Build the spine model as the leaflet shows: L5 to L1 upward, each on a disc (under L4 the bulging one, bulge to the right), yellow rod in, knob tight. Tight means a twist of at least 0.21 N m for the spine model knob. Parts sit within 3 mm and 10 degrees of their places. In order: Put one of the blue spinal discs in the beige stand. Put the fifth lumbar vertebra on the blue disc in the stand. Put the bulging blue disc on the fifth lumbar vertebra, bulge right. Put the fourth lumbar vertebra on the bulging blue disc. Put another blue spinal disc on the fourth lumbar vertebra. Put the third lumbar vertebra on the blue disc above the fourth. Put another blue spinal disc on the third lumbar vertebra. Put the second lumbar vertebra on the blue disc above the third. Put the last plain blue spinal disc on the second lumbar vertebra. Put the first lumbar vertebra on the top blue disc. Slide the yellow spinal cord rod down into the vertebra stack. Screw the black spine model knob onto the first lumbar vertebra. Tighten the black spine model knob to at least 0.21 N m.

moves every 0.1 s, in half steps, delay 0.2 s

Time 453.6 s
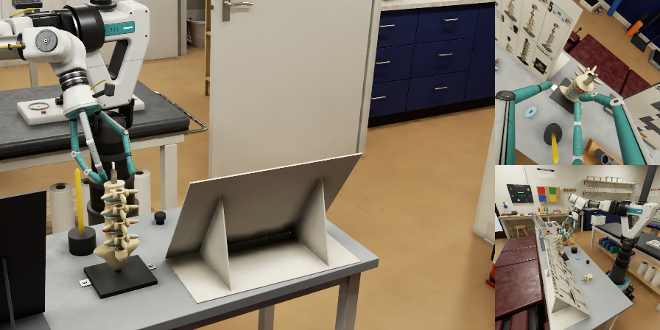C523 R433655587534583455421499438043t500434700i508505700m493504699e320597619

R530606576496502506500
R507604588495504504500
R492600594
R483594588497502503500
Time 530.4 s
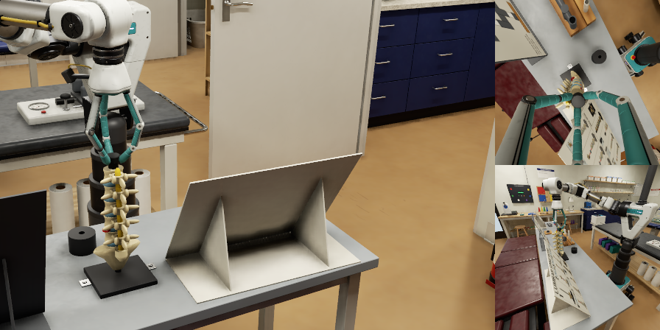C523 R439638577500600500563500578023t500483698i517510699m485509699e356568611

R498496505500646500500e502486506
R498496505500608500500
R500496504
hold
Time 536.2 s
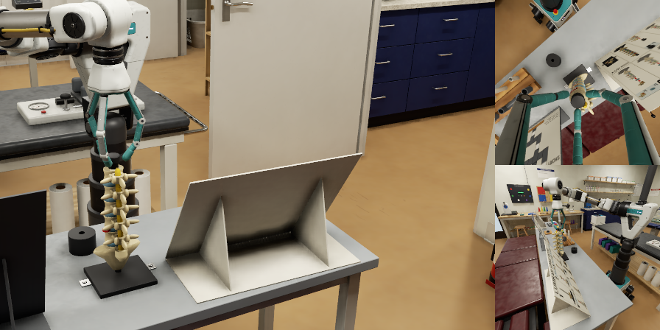C523 R439638577500600500578500438036t500476699i521512700m479513699e356578608

Rt500505500i495497500m504498500
Rt500505500i499500500m504498500
Rt500504499i494497498m505497499
Rt500513495i482489492m517490493
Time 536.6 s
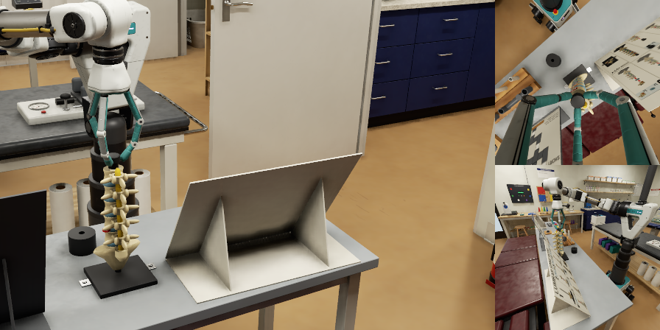C523 R439638577500600500578500438024t500482699i517509699m484509699e356578608

Rt500518493i475485489m523486490
Ri476486490
R499496503500506500500
R499496503500542500500
R501496502500584500500m522487491
R501496502500620500500
R501496502498636501500e499492503
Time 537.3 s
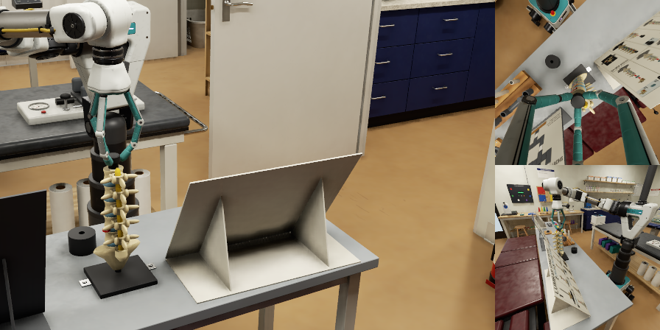C523 R439638577500600500572500430024t500483699i517509699m485510699e356578608

R499496503498642501500
R499496503498642501500t500518493i474488489m522486490
R499496503499644498500t500521492i470487488m525484488
R499496503499644498500t500524491i467485486m528482487e497490503
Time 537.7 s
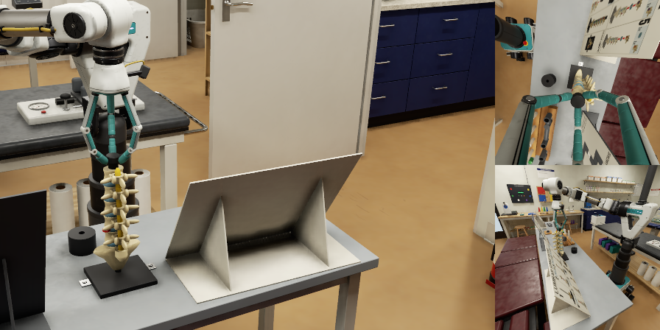C523 R439638577499600500509500400024t500482699i517508699m485510699e356577608

R499496503499644498500t500525491i466484485m529481486
R499496503498644501500
R499496503498644501500
R499496503498644501500
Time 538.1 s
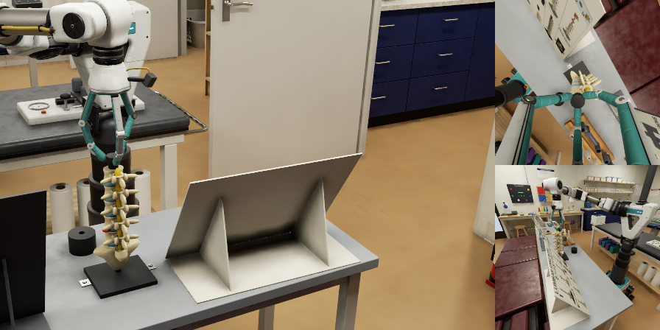C523 R439638577500600500437500423023t500483698i516508699m485509699e356576609

R499496503500644500500e500488504
R499496503499644498500
R499496503499644498500
R497496503498644501500
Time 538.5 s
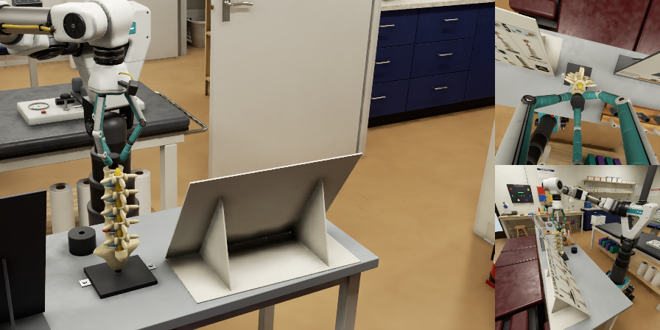C523 R439638577500600500401499489023t500482698i516508699m484509699e356575609

R497496503500644500500
R500496504500644500500i468485485m531482485e501488504
R500496504500644500500
R500496504498644501500
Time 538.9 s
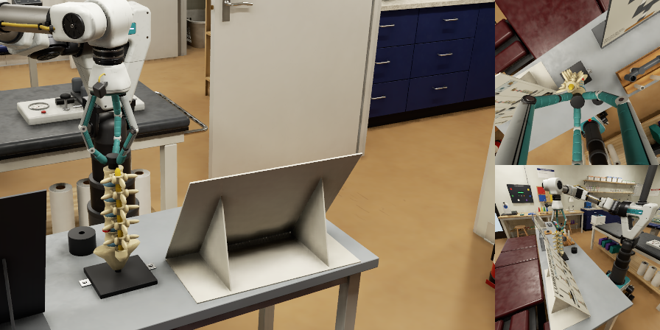C523 R439638577500600500422500562023t500482698i515508699m484509699e356573610

R500496504498644501500
R500496504498644501500
R500496504500644500500t500521493i472486488m527484488e501490504
R500496504500644500500t500517495i477489491m522487491
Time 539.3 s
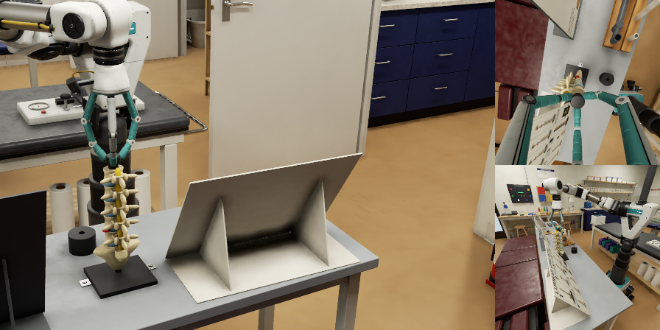C523 R439638577500600500488500599023t500483698i516509699m484509699e356571610

R500496504500644500500
R500496504498644501500e500484506
R500496504498644501500
R500496504498636501500
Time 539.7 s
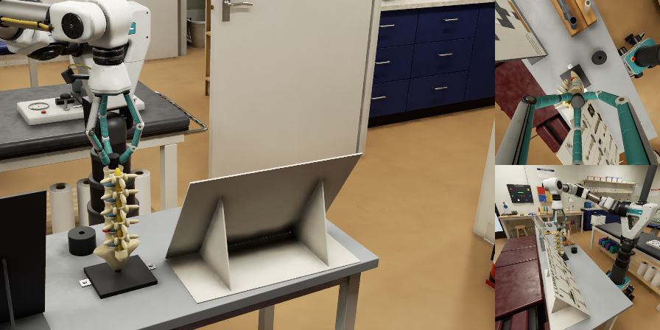C523 R439638577500600500561500579023t500483699i516509699m484509699e356569611

R500498504500600500500t500518494i474489490m523484490
R500498504500558500500t500520493i468492488m523479488
Rt500523491i464492486m524473486
Rt500523491i461493485m524470485
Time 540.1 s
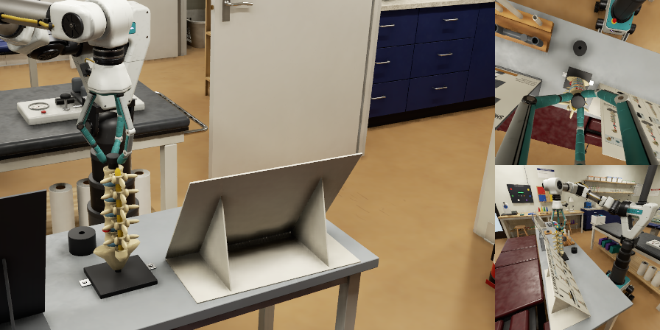C523 R438638577499600500597501525024t500483699i518504699m488515699e356566612

Ri461495484m523469485
Ri460495484m522468485
R500496506500504500500i460497485m522467485
R500496506500516500500
R500496504499528498500i459498485m521466485
R500496504499526498500i459499485m520465485
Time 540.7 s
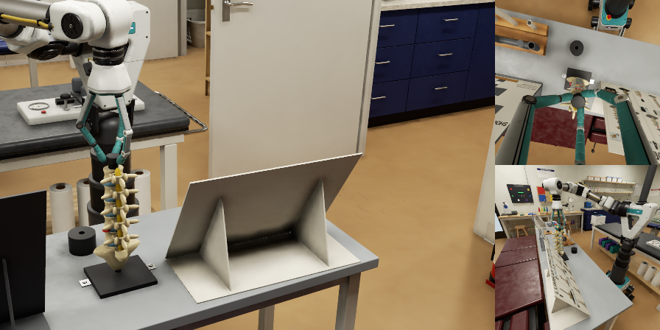C523 R438638577499600500598501519023t500484698i518504699m488514698e357566612

Rt501523492i458501485m520463484
R501496504t501523491i460503485m519462484
Rt501523491i460504485m519461483
hold
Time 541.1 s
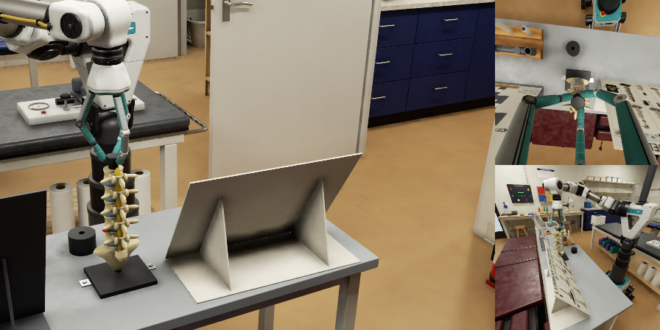C523 R438638577500600500600500508022t500484698i517503699m488515699e356566612

hold
Rt501512496i480499494m513481493
Rt500499500i500499500m501500500
Ri501501500m499500500
Rt500499500i501502500m498500500
Rt500499500i500503500m497500500
Rt500498500i501503500m497501500
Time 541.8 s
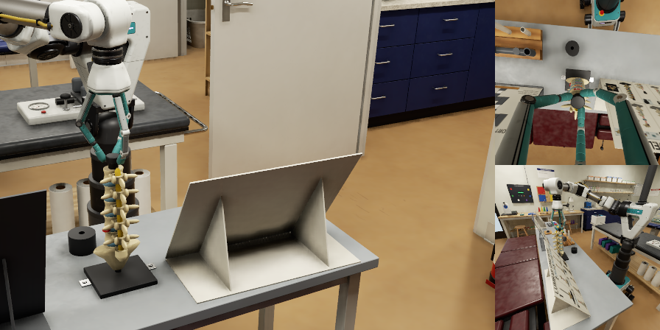C523 R438638577500600500600500507026t500482698i519502699m488517699e356566612

Rt500490500i507509500m491502500
Rt500487501i511512500m489501501
Rt500490501i508509500m490500501
Ri503505500m494499500
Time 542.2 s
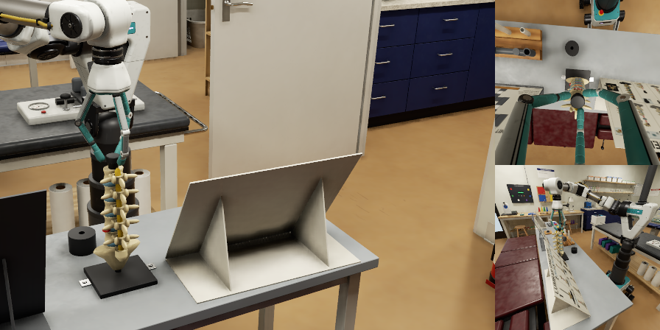C523 R439638577500600500600500506038t500475698i523509699m481518699e356566612

Rm497499500
hold
R501496502
R501492502
R501482504
R500468504
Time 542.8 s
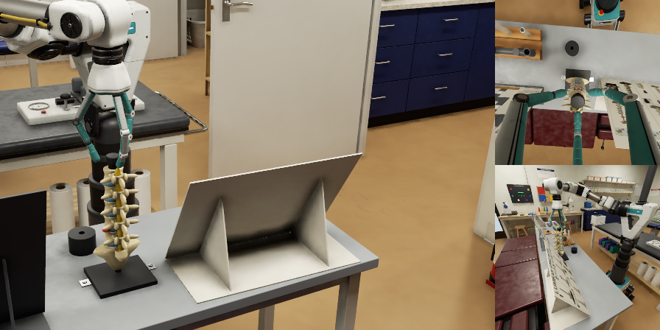C523 R439638577500600500600500506052t500468699i529516699m472517699e356566612

R498454507498498501500e501482508
R496442512496494500500e492476514
R490440523490488497500
R482442537484478493500
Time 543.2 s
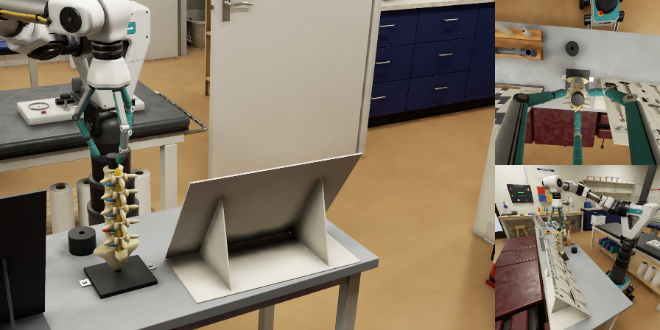C523 R438634577500600500600500506052t500468699i529516699m472517699e356565613

R477450550479470491500
R473460556475464491500
R473472558474464493500
R474480555472462494500
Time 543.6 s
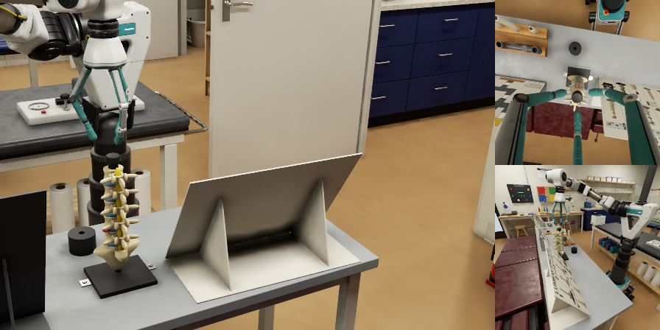C523 R437626581503600493599498516052t500468699i529516699m472517699e350561616

R474484555473464496500
R474488555473464496500
R473490558471464498500
R473494558470464499500
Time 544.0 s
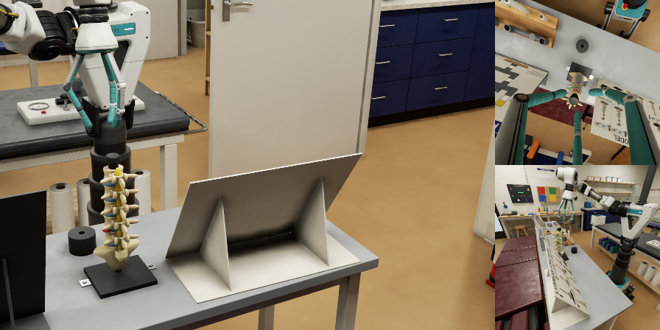C523 R433622588510597479593498536052t500468699i529516699m472517699e339562619

R470496561470464499500
R469496564470466501500e439544513
R469496564472468500500e444542516
R472498560475474503500e455536511
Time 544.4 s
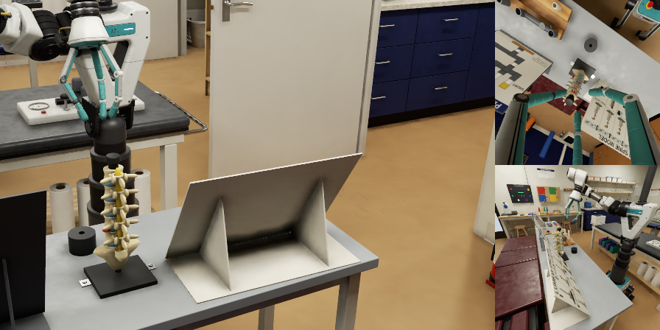C523 R429621596517593466585504553052t500468699i529516699m472517699e329565622

R478498547482482503500e466526511
Re479518506
R495498515
hold
